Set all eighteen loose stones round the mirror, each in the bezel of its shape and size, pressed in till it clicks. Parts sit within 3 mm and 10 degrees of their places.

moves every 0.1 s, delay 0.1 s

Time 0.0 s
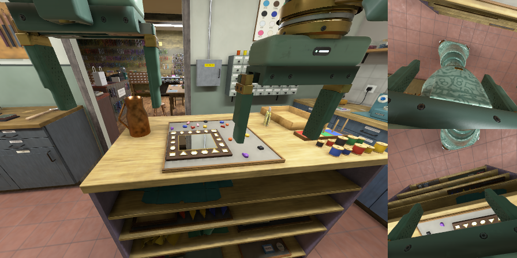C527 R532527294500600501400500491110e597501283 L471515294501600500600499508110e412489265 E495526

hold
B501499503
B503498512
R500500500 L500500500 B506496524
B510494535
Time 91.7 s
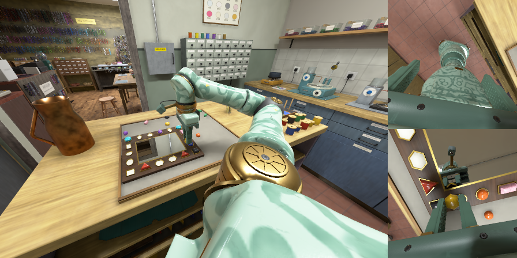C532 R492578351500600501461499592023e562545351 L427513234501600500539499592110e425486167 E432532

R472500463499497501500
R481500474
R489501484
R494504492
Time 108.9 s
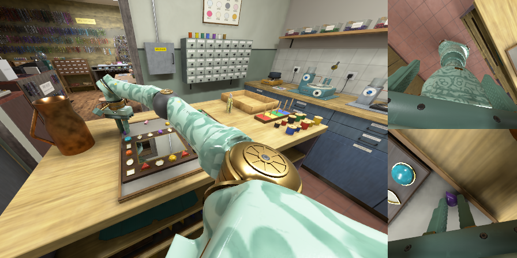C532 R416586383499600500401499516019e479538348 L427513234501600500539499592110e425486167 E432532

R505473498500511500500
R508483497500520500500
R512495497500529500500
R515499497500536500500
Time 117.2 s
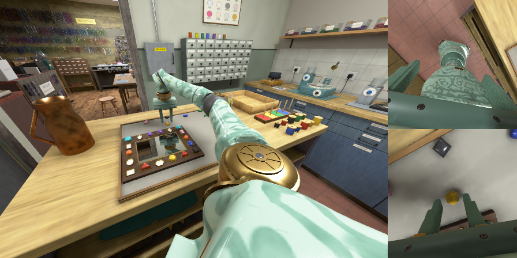C532 R464585406499600500597501524037e519545362 L427513234501600500539499592110e425486167 E432532

R500504500
hold
hold
hold
R500500499500500500463
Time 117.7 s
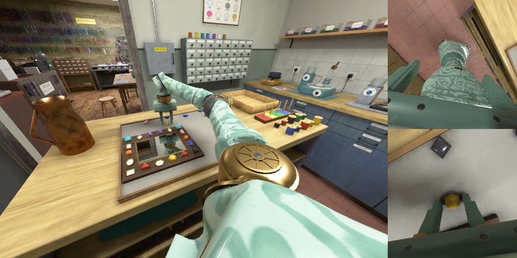C532 R463588406499600500597501524037e520546362 L427513234501600500539499592110e425486167 E432532

hold
hold
R501499500
R501498500
R501496499
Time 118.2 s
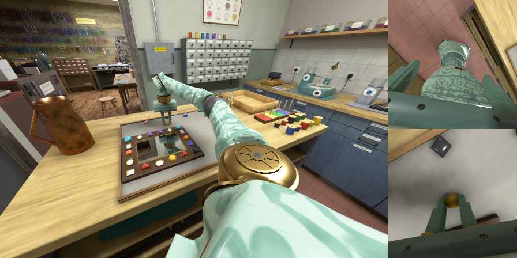C532 R463588406499600500597501524023e520546362 L427513234501600500539499592110e425486167 E432532

R500488496
R501475491500501500500
R502473481500503500500
R503482468500504500500
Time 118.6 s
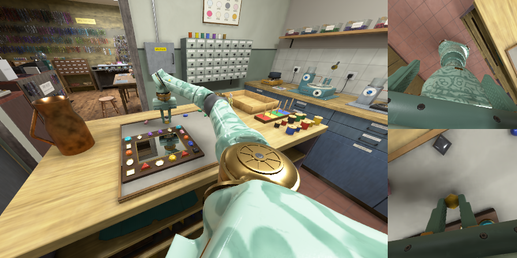C532 R464583404499600500597501524023e520544361 L427513233501600500539499592110e425486167 E432532

R504492456499505500500
R505498446499507500500
R506500441499508499500
R506500438499508499500
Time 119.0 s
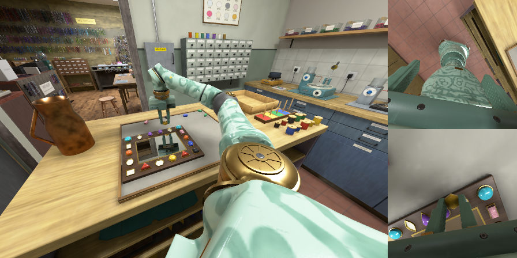C532 R465578388498600501599501516023e530544361 L427513234501600500539499592110e425486167 E432532

R506500438498508500500
R506500438498507500500
R506500439499507500500
R505500439499508500500
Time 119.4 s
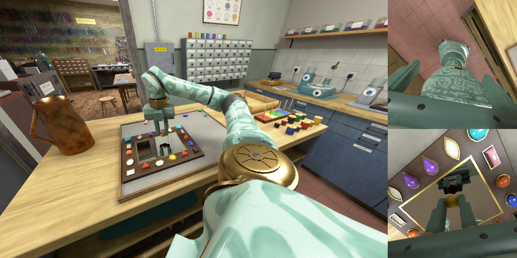C532 R467578362499600501600501505023e536545360 L427513234501600500539499592110e425486167 E432532

R505499442499507500500
R505499448498506499500
R504500460498505499500
R502501475499503500500
